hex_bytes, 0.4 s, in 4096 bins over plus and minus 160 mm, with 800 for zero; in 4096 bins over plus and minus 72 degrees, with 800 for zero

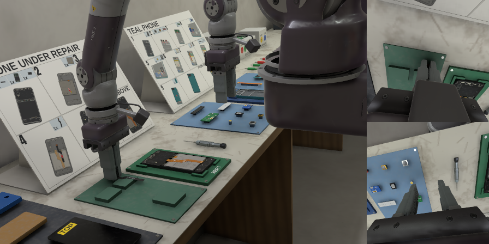R 80 325 1077, 0 100 0, -49 0 -87, 44. L -192 409 853, 0 100 0, 49 0 87, 7. Base. Camera 428, -3 34 94, 100 9 0

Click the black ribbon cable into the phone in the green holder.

8008008008008008008928037FF80A8027FD800F58800800800
